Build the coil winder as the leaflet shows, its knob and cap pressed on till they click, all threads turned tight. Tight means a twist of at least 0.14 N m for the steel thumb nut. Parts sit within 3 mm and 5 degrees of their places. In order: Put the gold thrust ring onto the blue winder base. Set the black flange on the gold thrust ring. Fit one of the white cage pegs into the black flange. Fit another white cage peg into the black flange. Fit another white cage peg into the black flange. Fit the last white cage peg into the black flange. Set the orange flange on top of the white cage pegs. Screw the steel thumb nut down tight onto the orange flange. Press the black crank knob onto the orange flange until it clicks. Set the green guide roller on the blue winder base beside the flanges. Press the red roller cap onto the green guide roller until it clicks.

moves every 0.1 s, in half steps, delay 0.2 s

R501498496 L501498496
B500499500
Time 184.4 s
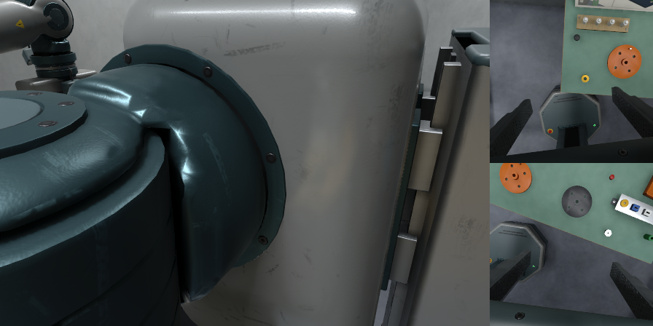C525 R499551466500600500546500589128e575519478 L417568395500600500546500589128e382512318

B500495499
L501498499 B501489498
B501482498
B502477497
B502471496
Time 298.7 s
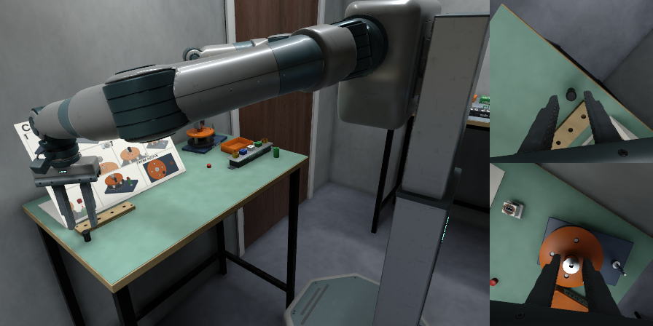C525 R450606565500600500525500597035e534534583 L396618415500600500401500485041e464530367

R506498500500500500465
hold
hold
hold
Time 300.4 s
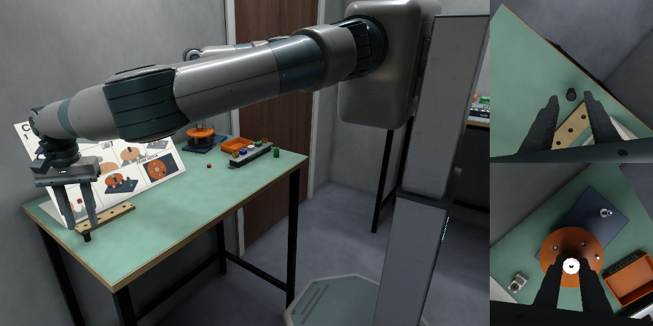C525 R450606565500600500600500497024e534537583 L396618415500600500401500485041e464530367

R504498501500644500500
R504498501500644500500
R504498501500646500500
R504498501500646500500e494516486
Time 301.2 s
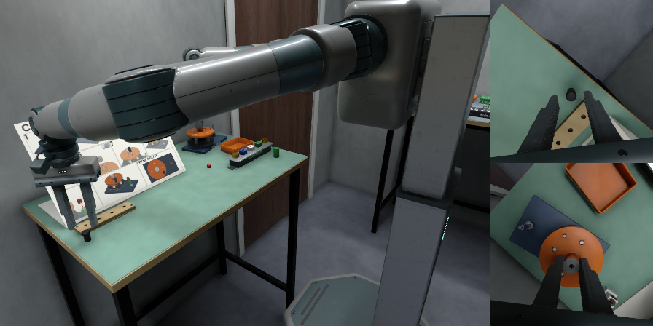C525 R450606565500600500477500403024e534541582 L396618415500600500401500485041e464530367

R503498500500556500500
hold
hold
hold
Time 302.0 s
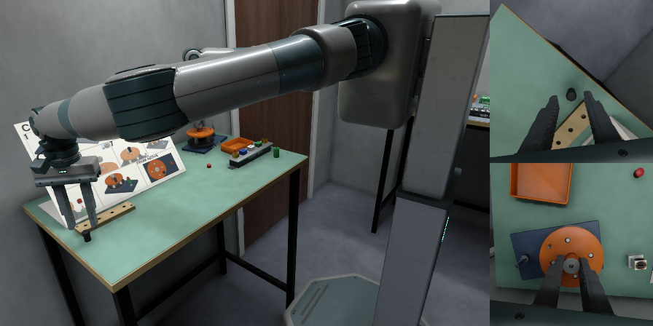C525 R450606565501600500431501427024e533541581 L396618415500600500401500485041e464530367

R504498498
R504498498500490500500
R504498498500470500500
R503496500500438500500
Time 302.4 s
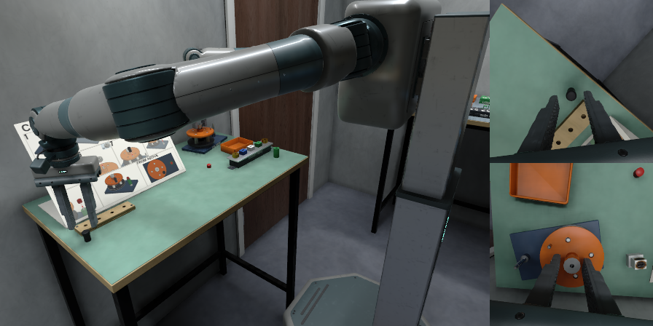C525 R450607565500600500432500427035e534542582 L396618415500600500401500485041e464530367

R503496500500402500500
R503496500500376500500
R504498498500362500500
R503498500499358501500
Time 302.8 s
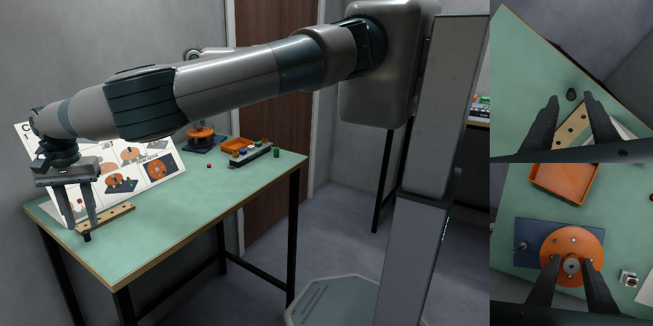C525 R450606565500600500463500407035e534541582 L396618415500600500401500485041e464530367

R504498501499358501500
R504498501499358501500
R504496501500358500500
R503498500500358500500
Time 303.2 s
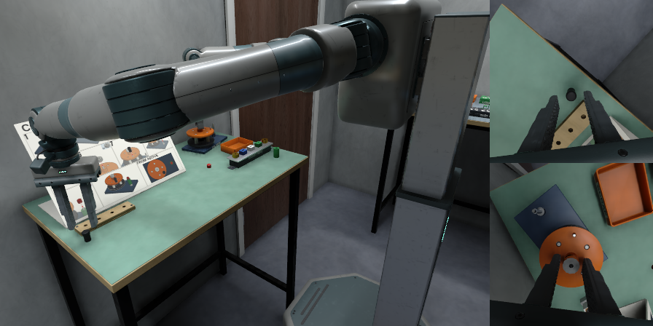C525 R450607565500600500551500414035e534538583 L396618415500600500401500485041e464530367

R503496500500358500500e493496490
R503498500500358500500
R506498500500358500500
R504498501500358500500
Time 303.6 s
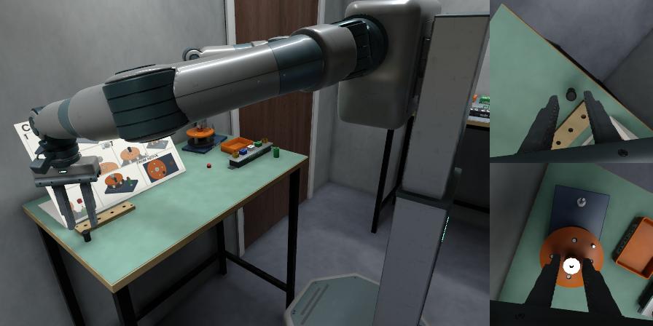C525 R450606565500600500598500479035e534537583 L396618415500600500401500485041e464530367

R504498501500358500500
R503498500500358500500
R503498500500358500500
R503496500500370500500
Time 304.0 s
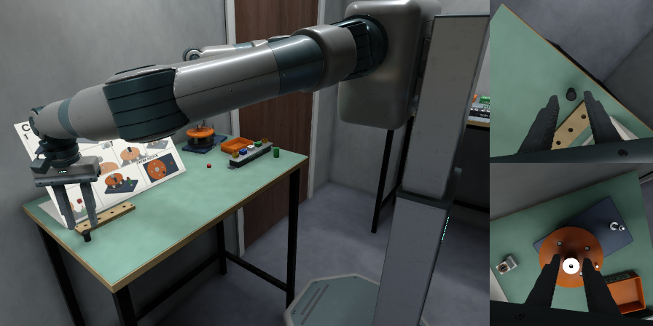C525 R450607565500600500587500549035e534536583 L396618415500600500401500485041e464530367

R503496500500394500500
R504498501500428500500
R506498500500462500500
hold
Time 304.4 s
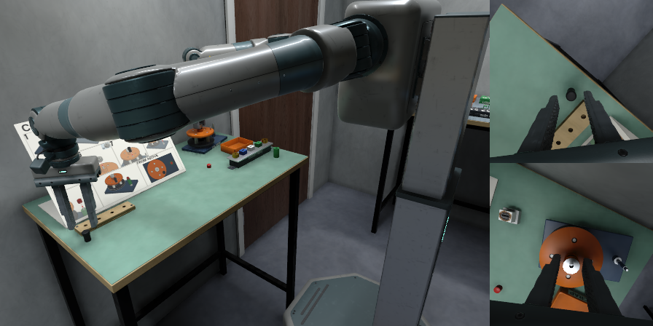C525 R450606565500600500534500594035e533534583 L396618415500600500401500485041e464530367

hold
R503498500500500500465
hold
hold
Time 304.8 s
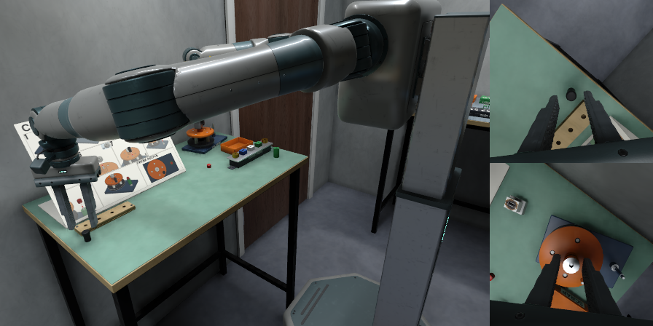C525 R450606565500600500523500597033e534534583 L396618415500600500401500485041e464530367

hold
R503498500499508501500
R503500500499524501500
R503500500500548500500
R503500500500572500500
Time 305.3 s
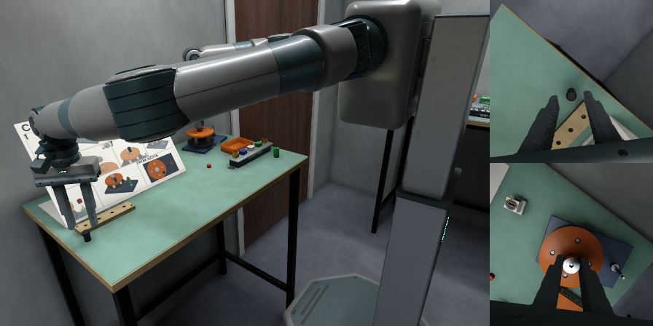C525 R450606565500600500524500597025e533534583 L396618415500600500401500485041e464530367

R503500500499598501500
R503500500499620501500
R503500500500634500500e497516489
R504500501500642500500
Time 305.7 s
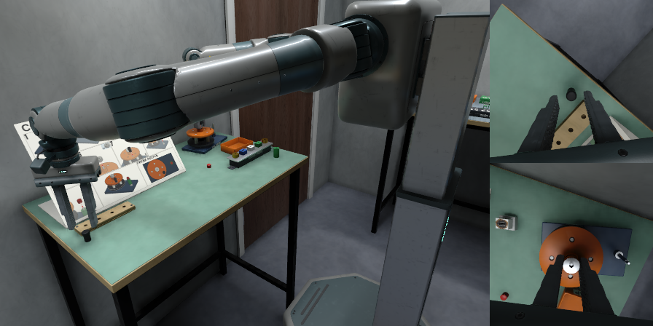C525 R450606565500600500557500582025e533535583 L396618415500600500401500485041e464530367

R504500501500644500500
R504500501499644501500
R504500501500644500500
R504498501500644500500
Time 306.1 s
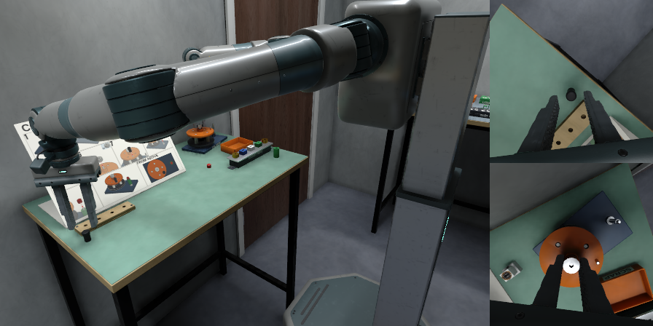C525 R450606565500600500600500507025e534537583 L396618415500600500401500485041e464530367

R504498501500644500500
R504498501500644500500
R504498501500644500500
R504498501500646500500
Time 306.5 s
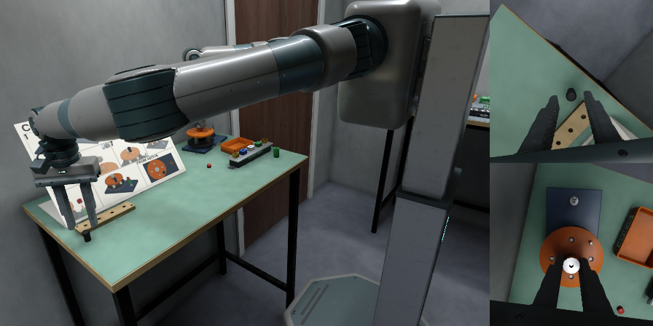C525 R450606565500600500579500439025e534538583 L396618415500600500401500485041e464530367

R504498501500646500500e497516489
R504498501500644500500
R506498500500638500500
R506498500500626500500
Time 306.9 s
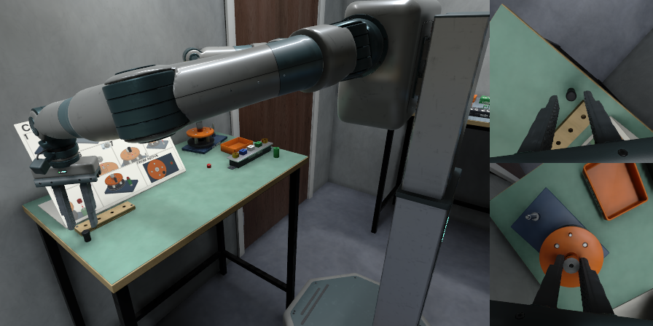C525 R450607565500600500508500400025e534539583 L396618415500600500401500485041e464530367

R506498500500596500500
R506498500500556500500
R506498500500524500500
hold
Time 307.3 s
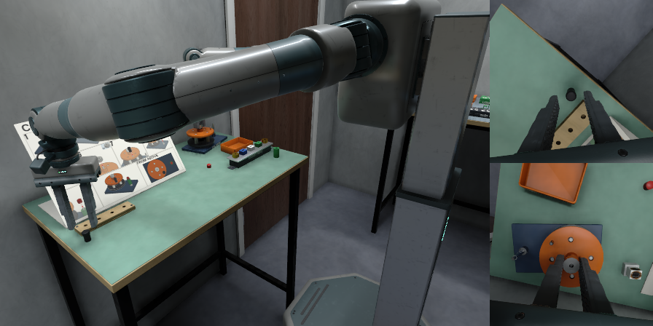C525 R450607565500600500439500421025e534541582 L396618415500600500401500485041e464530367

hold
hold
R506498500500498500510
hold
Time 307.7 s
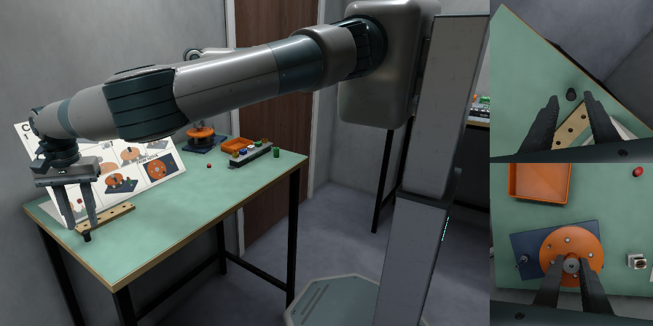C525 R450607565500600500431500428025e534542582 L396618415500600500401500485041e464530367

hold
hold
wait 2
R501498499500496500500
R501498499500480500500
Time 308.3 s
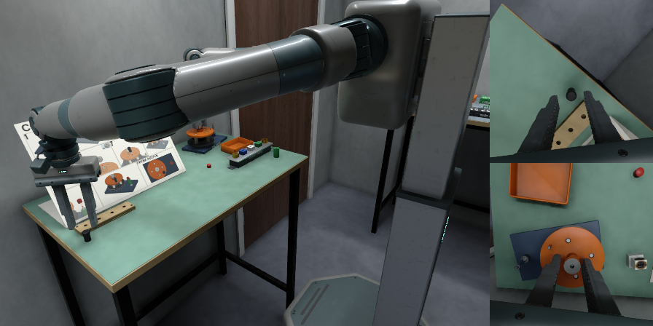C525 R450607565500600500431500428035e534542582 L396618415500600500401500485041e464530367

R501498499500456500500
R503498500500418500500
R504496501500388500500
R504496501500368500500
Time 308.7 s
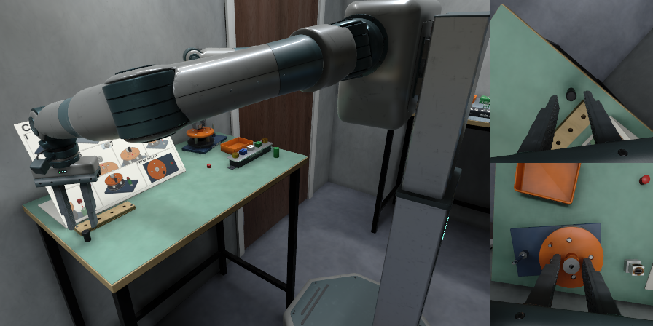C525 R450607565500600500448500415035e534541582 L396618415500600500401500485041e464530367

R503496500500360500500
R503498500500358500500
R504498498500358500500
R504498501499358501500
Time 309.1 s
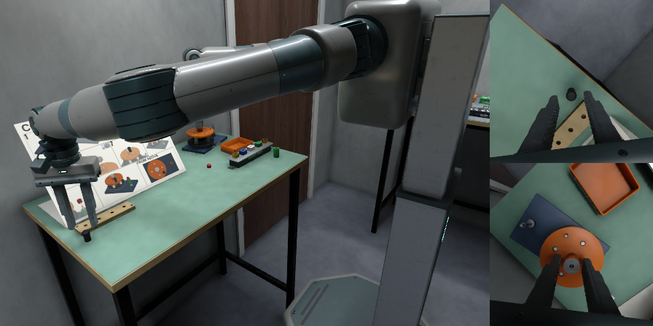C525 R450607565500600500523500403035e534539582 L396618415500600500401500485041e464530367

R504498501499358501500
R503498500499358501500
R503498500500358500500e491496489
R504498498500358500500
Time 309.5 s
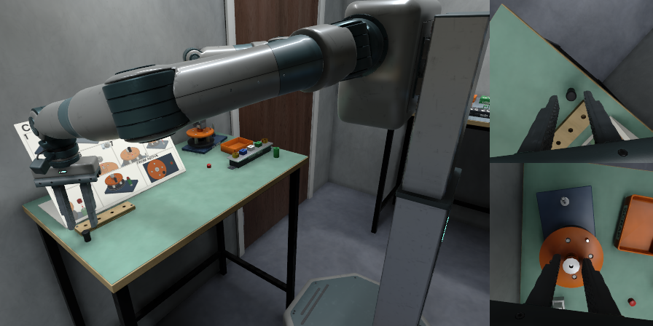C525 R450607565500600500587500450035e534537583 L396618415500600500401500485041e464530367

R504498498500356500500
R504498501500356500500
R504498501500356500500
R504496501500358500500
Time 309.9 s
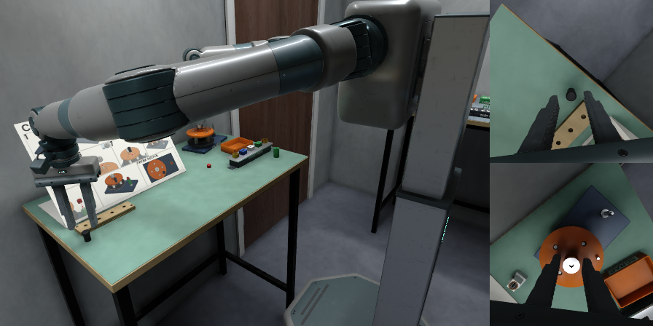C525 R450607565500600500598500520035e534536583 L396618415500600500401500485041e464530367

R503496500500362500500
R503496500500384500500
R503498500500410500500
R503498500500446500500
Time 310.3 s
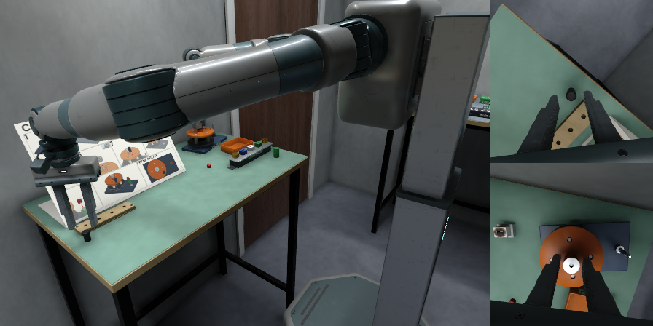C525 R450607565500600500545500589035e533534583 L396618415500600500401500485041e464530367

hold
hold
R506498500500500500465
hold
